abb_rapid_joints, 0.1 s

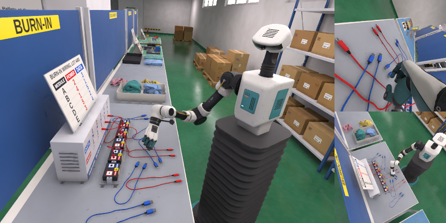R joints 8 27 111 48 -77 -61, 487 -288 913, 37 -17 -91, 42 91 0, 11, tips 17 29 106, 18 65 108, 7 44 74, -10 40 66, -21 39 59. Torso joints 402. Base. Camera 945 538 1619, -51 -73 -44, -84 54 8
MoveAbsJ [8.4,27.2,110.7,48.5,-76.6,-60.9], vmax, fine, tool0;
g_MoveTo 10.6;
Set_thumb [17.4,28.9,106.3];
Set_index [17.6,65.2,107.8];
Set_middle [6.5,43.9,74.3];
Set_ring [-9.8,40.0,66.4];
Set_little [-21.2,38.7,59.1];
Set_torso [401.5];
Set_base [0.0,0.0,0.0];

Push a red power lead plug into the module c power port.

MoveAbsJ [10.2,31.5,107.9,59.2,-86.4,-53.6], vmax, fine, tool0;
g_MoveTo 10.5;
Set_thumb [17.4,28.7,106.4];
Set_index [17.6,65.3,107.5];
Set_middle [6.5,44.1,74.0];
Set_ring [-9.8,40.0,66.7];
Set_little [-20.8,38.8,58.7];
Set_base [0.2,0.1,0.0];
